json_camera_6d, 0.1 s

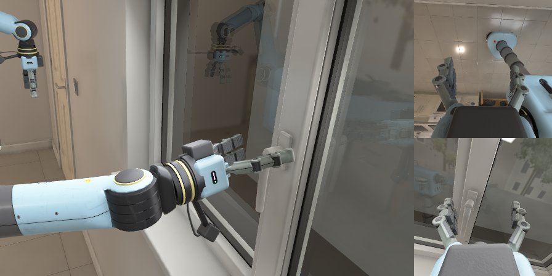R 96 19 602, 84 -28 46, 49 7 -87, 104. L -659 -170 1394, -7 91 40, 47 39 -79, 104. Camera 1800, 7 -91 -40
{"right": {"position": [0.096, 0.019, 0.602], "rotation": [-0.211, -0.957, -0.197, 0.493, 0.070, -0.867], "gripper": 0.104}, "left": {"position": [-0.659, -0.170, 1.394], "rotation": [0.877, -0.133, 0.461, 0.475, 0.387, -0.791], "gripper": 0.104}}

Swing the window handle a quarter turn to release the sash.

{"right": {"position": [0.088, 0.049, 0.625], "rotation": [-0.052, -0.971, -0.234, 0.603, 0.156, -0.782], "gripper": 0.104}, "left": {"position": [-0.659, -0.170, 1.394], "rotation": [0.877, -0.134, 0.461, 0.475, 0.387, -0.791], "gripper": 0.104}}
